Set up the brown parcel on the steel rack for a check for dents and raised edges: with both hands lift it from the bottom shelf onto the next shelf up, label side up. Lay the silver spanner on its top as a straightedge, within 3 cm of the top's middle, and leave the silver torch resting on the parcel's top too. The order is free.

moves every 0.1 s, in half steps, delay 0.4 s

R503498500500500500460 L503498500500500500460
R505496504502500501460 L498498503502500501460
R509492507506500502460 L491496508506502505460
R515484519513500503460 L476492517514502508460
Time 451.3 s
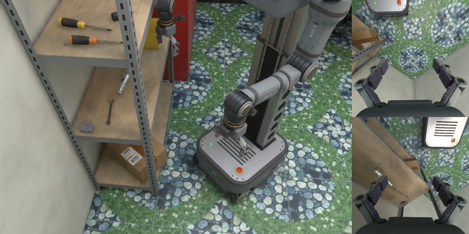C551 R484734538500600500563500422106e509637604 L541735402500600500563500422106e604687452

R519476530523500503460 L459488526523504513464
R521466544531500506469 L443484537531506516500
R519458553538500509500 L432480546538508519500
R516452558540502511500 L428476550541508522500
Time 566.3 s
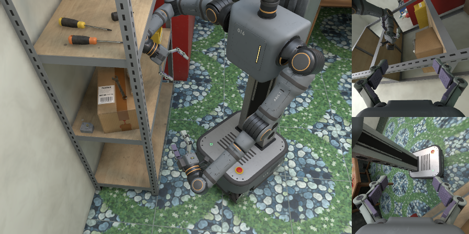C551 R498745515576564488439563452106e494711593 L494776440462482590462593503106e573746431

hold
hold
hold
hold
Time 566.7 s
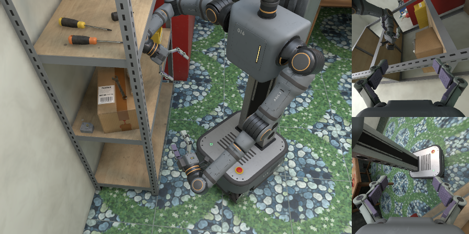C551 R498745515576564488440563452106e494711593 L494776440462482590462593503106e573746431

hold
hold
hold
hold
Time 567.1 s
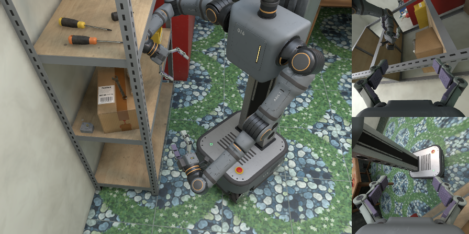C551 R498745515576564488440563452106e494711593 L494776440462482590462593503106e573746431

done
